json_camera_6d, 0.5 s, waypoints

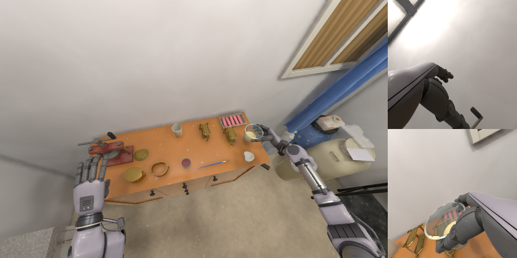R 363 33 776, -84 2 55, 31 -81 50, 88, tips 19 2 127, 26 107 122, 5 102 127, -15 94 122, -38 93 107. L -329 154 478, -30 -44 85, -11 90 43, 96, tips 15 12 123, 26 -105 124, 5 -106 125, -16 -106 122, -40 -102 103. Base. Head -10 58. Camera 852, 0 -53 -85
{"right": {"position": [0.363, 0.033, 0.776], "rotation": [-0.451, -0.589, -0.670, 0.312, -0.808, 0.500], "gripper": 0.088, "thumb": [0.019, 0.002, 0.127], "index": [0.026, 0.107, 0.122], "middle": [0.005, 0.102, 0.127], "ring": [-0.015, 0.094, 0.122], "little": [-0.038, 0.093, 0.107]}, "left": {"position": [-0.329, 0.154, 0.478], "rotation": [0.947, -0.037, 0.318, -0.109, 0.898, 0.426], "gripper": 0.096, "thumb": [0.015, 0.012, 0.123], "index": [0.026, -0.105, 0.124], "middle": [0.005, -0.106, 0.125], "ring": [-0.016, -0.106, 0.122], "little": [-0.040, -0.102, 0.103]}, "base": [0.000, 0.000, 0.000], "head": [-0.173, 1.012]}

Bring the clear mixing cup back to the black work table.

{"right": {"position": [0.321, 0.119, 0.707], "rotation": [-0.467, -0.451, -0.761, -0.041, -0.848, 0.528], "gripper": 0.073, "thumb": [0.019, 0.015, 0.129], "index": [0.025, 0.101, 0.125], "middle": [0.005, 0.097, 0.128], "ring": [-0.014, 0.090, 0.123], "little": [-0.037, 0.093, 0.108]}, "left": {"position": [-0.329, 0.154, 0.478], "rotation": [0.947, -0.031, 0.321, -0.113, 0.901, 0.419], "gripper": 0.096, "thumb": [0.015, 0.012, 0.123], "index": [0.026, -0.105, 0.124], "middle": [0.005, -0.106, 0.125], "ring": [-0.016, -0.106, 0.122], "little": [-0.040, -0.102, 0.103]}, "base": [0.000, 0.000, 0.000], "head": [-0.171, 1.013]}
